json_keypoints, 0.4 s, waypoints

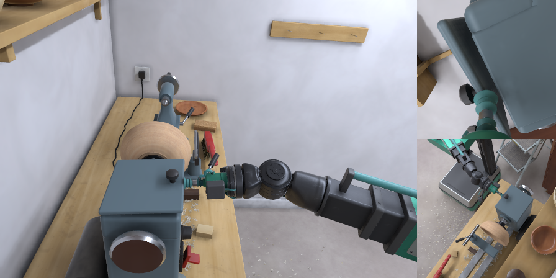R 266 721 338, 1 99 -11, -17 -10 -98, 40. Camera -235 717 744, 86 -8 -51, -5 -100 8
{"arm": {"points": [264.5, 601.5, 350.8, 270.8, 723.9, 367.6, 260.5, 717.8, 308.8]}}

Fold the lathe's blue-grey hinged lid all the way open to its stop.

{"arm": {"points": [264.7, 620.0, 411.5, 270.4, 743.1, 401.2, 259.9, 724.3, 345.2]}}
